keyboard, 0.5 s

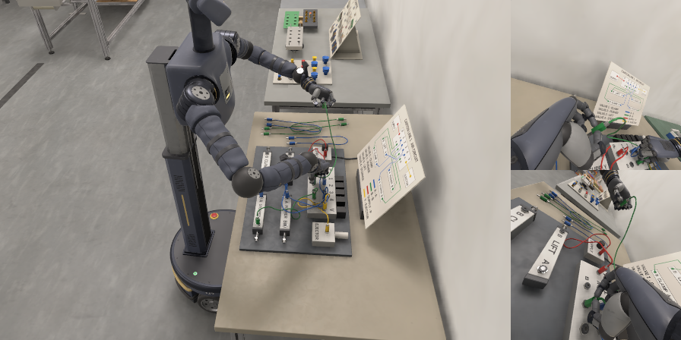R 189 1179 1271, 8 100 4, 43 -7 90, 0, tips 18 36 105, 18 57 108, 7 45 63, -10 42 57, -22 42 51. L 253 1046 1580, -8 34 -94, -100 -1 8, 2, tips 19 -34 107, 19 -57 108, 6 -45 63, -10 -43 56, -22 -42 51. Base. Camera 1250, -3 66 75, 100 4 0

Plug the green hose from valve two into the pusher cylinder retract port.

R> z18 thumb -1 -14 2 index -2 15 3 middle 0 -1 9 ring 0 -2 10 little 1 -2 6 L> x2
